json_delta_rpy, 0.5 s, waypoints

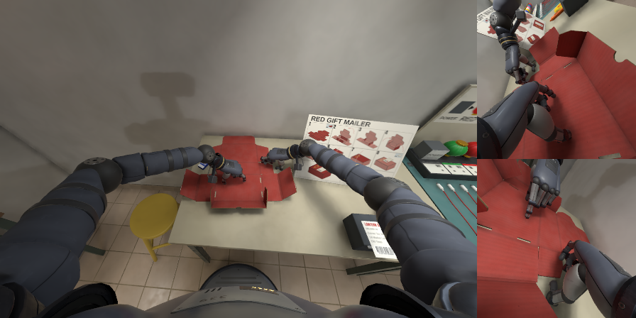R 623 -165 785, 5 14 -99, 36 92 14, 30, tips 16 16 107, 16 78 107, 6 44 74, -9 40 66, -21 39 59. L 528 21 796, 1 1 -100, -14 99 1, 52, tips 17 -2 125, 15 -95 125, 6 -43 74, -10 -40 66, -22 -39 60. Base. Head 0 50. Camera 122 -1 1442, 64 0 -76, 0 -100 0

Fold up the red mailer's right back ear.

{"right": {"position": {"x": 2.4, "y": 1.9, "z": -8.4}, "rotation": {"roll": -0.5, "pitch": 0.0, "yaw": 0.5}, "thumb": {"thumb_x": -0.2, "thumb_y": -0.4, "thumb_z": -0.6}, "index": {"index_x": -0.4, "index_y": -0.1, "index_z": -0.2}, "middle": {"middle_x": 0.0, "middle_y": 0.1, "middle_z": 0.0}, "ring": {"ring_x": 0.0, "ring_y": -0.1, "ring_z": -0.1}, "little": {"little_x": 0.2, "little_y": 0.0, "little_z": 0.0}}, "left": {"position": {"x": -3.5, "y": 6.9, "z": -20.4}, "rotation": {"roll": -0.3, "pitch": 0.5, "yaw": 0.0}, "grip": 0.39, "thumb": {"thumb_x": 0.2, "thumb_y": 0.7, "thumb_z": 0.0}, "index": {"index_x": 0.3, "index_y": 9.7, "index_z": 1.1}, "middle": {"middle_x": 0.0, "middle_y": 0.0, "middle_z": 0.1}, "ring": {"ring_x": 0.0, "ring_y": 0.7, "ring_z": -0.2}, "little": {"little_x": 0.4, "little_y": 0.0, "little_z": -0.8}}, "head": {"pan": 0.1, "tilt": -0.1}}
